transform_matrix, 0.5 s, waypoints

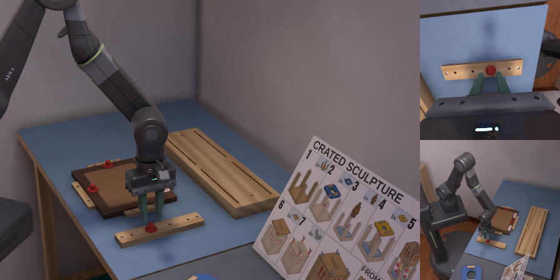R 242 -406 60, 1 0 -100, -76 66 -1, 28. Base. Camera -983 -976 905, 85 30 -43, 34 -94 3
matrix: -0.655 -0.756 0.006 0.242 -0.756 0.655 -0.004 -0.406 -0.001 -0.007 -1.000 0.060; gripper: 0.028
base: 0.000 0.000 0.000

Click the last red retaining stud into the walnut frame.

matrix: -0.656 -0.755 -0.003 0.242 -0.755 0.656 0.006 -0.406 -0.003 0.006 -1.000 0.041
base: 0.001 0.000 0.000
